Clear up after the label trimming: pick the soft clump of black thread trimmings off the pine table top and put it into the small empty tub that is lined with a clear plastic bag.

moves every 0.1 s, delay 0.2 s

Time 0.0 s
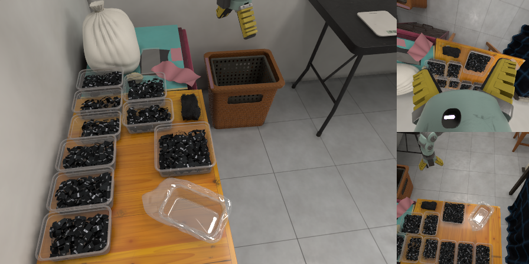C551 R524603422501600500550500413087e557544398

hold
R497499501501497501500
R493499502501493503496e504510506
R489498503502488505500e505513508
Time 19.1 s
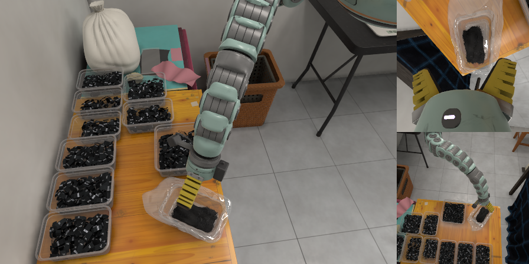C551 R496653324480594472540534585087e520577367

hold
hold
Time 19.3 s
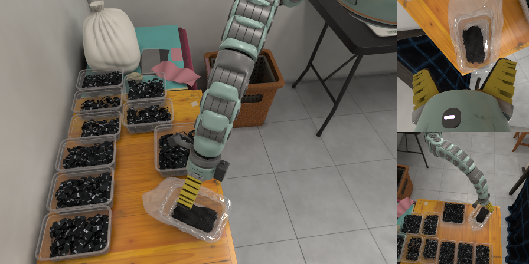C551 R496653324480594472540534585087e520577367

hold
hold
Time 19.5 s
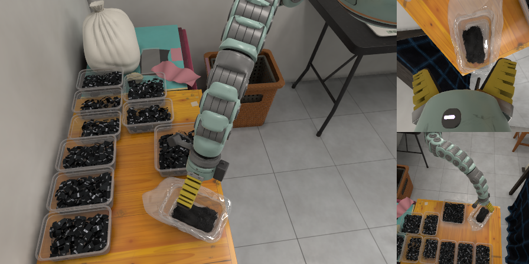C551 R496653324480594472540534585087e520577367

hold
hold
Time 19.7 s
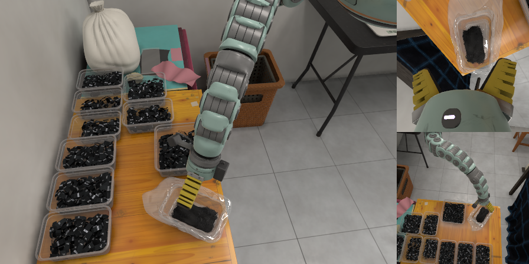C551 R496653324480594472540534585087e520577367

hold
hold
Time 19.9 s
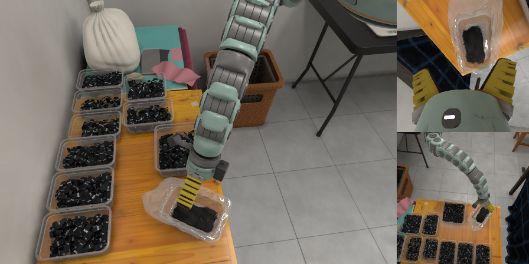C551 R496653324480594472540534585087e520577367

hold
hold
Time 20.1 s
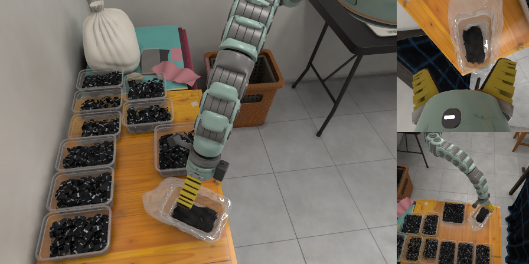C551 R496653324480594472540534585087e520577367

done
